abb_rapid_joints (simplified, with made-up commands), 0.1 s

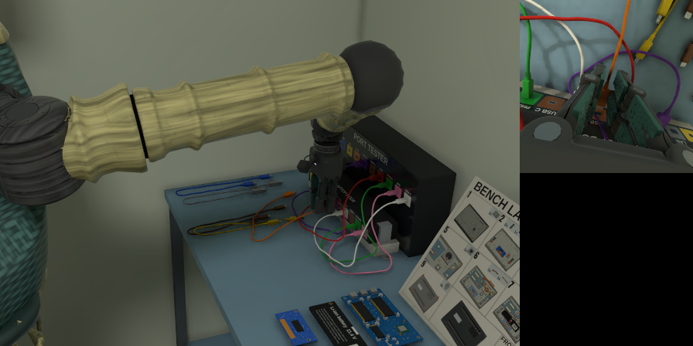R joints 102 42 50 86 102 59 -105, 822 -321 64, 0 0 -100, 61 79 0, 15. Torso joints 777. Base. Camera -470 -927 862, 76 47 -45, 53 -85 2
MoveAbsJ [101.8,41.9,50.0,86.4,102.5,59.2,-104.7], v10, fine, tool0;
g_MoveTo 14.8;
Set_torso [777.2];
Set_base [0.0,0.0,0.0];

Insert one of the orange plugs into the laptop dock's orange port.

MoveAbsJ [101.6,41.8,50.1,85.8,102.7,59.2,-105.2], v30, fine, tool0;
g_MoveTo 0.0;
